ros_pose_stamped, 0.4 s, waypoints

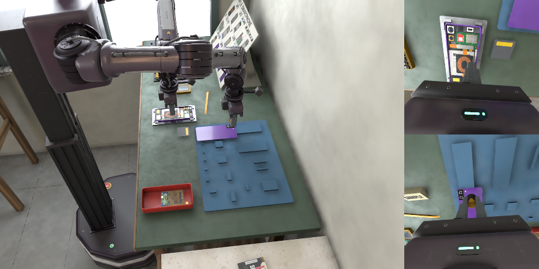R 535 -159 71, 0 0 -100, -15 -99 0, 16. L 325 -13 47, 0 0 -100, -16 -99 0, 0. Base. Camera 209 -1009 947, 16 67 -72, 97 -26 -2
right_pose: {position: {x: 0.5348, y: -0.1594, z: 0.0713}, orientation: {x: 0.997, y: -0.076, z: 0.000, w: 0.001}}
right_gripper: {position: 0.0164}
left_pose: {position: {x: 0.3247, y: -0.0132, z: 0.0467}, orientation: {x: -0.997, y: 0.079, z: 0.001, w: 0.000}}
left_gripper: {position: 0.0000}
base: {forward: 0.0000, left: 0.0000, turn_left: 0.000}

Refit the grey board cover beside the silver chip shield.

right_pose: {position: {x: 0.5348, y: -0.1617, z: 0.0707}, orientation: {x: 0.997, y: -0.076, z: 0.000, w: 0.000}}
right_gripper: {position: 0.0000}
left_pose: {position: {x: 0.3422, y: -0.0867, z: 0.0388}, orientation: {x: -0.997, y: 0.083, z: 0.000, w: -0.001}}
left_gripper: {position: 0.0491}
base: {forward: -0.0002, left: 0.0000, turn_left: 0.000}
